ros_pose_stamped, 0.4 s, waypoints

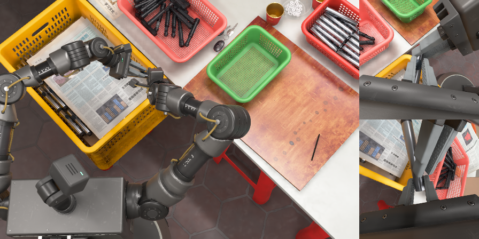R 539 -241 190, 66 26 -70, 74 -9 67, 22. L 546 -213 211, -7 -68 -73, -99 16 -5, 14. Camera -242 -405 1867, 34 3 -94, -1 -100 -4
right_pose: {position: {x: 0.5387, y: -0.2410, z: 0.1897}, orientation: {x: 0.648, y: 0.657, z: 0.354, w: 0.156}}
right_gripper: {position: 0.0219}
left_pose: {position: {x: 0.5462, y: -0.2129, z: 0.2110}, orientation: {x: 0.595, y: -0.714, z: 0.257, w: 0.266}}
left_gripper: {position: 0.0141}

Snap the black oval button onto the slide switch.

right_pose: {position: {x: 0.5385, y: -0.2410, z: 0.1900}, orientation: {x: 0.648, y: 0.656, z: 0.354, w: 0.155}}
right_gripper: {position: 0.0000}
left_pose: {position: {x: 0.5465, y: -0.2131, z: 0.2082}, orientation: {x: 0.595, y: -0.714, z: 0.257, w: 0.266}}
left_gripper: {position: 0.0105}
